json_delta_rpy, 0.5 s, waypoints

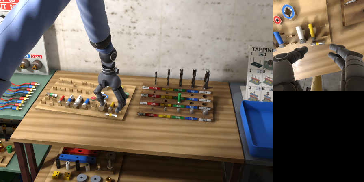R 230 -884 83, 1 -2 -100, -93 -37 0, 67, tips 0 -46 176, 15 44 178, -15 44 178. Base. Camera -827 -118 967, 64 -56 -53, -66 -76 1

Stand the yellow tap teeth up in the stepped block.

{"arm": {"position": {"x": 2.0, "y": 3.0, "z": -10.6}, "rotation": {"roll": 1.0, "pitch": 0.0, "yaw": 0.5}, "thumb": {"thumb_x": 0.0, "thumb_y": -0.3, "thumb_z": 0.0}, "index": {"index_x": 0.0, "index_y": -0.2, "index_z": -0.1}, "middle": {"middle_x": 0.0, "middle_y": -0.2, "middle_z": -0.1}}}
